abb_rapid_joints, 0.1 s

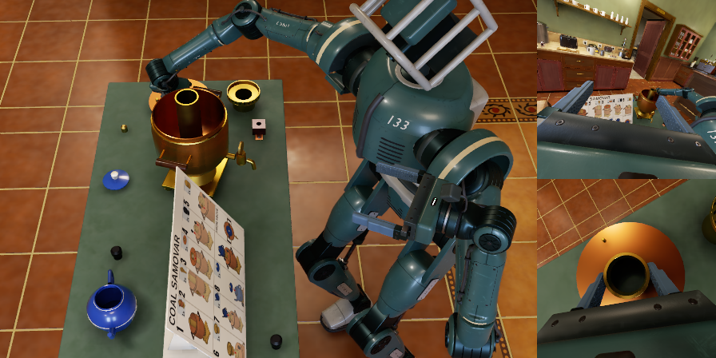R joints 61 72 -94 57 -107 76 128, 313 -688 39, -37 -35 -86, -70 71 1, 71. L joints 42 43 32 134 -74 86 10, 325 234 557, 57 -82 -7, -82 -57 3, 110. Torso joints 391. Base. Camera 848 782 1462, -32 -56 -76, -87 50 0
T_ROB_R: MoveAbsJ [60.9,72.4,-93.5,57.3,-106.6,76.4,128.1], vmax, fine, tool0;
T_ROB_R: g_MoveTo 71.2;
T_ROB_L: MoveAbsJ [41.6,43.2,31.6,133.5,-73.6,86.2,9.9], vmax, fine, tool0;
T_ROB_L: g_MoveTo 110.0;
Set_torso [391.3];
Set_base [0.0,0.0,0.0];

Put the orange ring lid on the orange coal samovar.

T_ROB_R: MoveAbsJ [65.3,77.9,-92.1,66.9,-110.7,80.5,125.8], vmax, fine, tool0;
T_ROB_R: g_MoveTo 61.3;
T_ROB_L: MoveAbsJ [41.5,43.2,31.8,133.5,-73.5,86.2,9.8], vmax, fine, tool0;
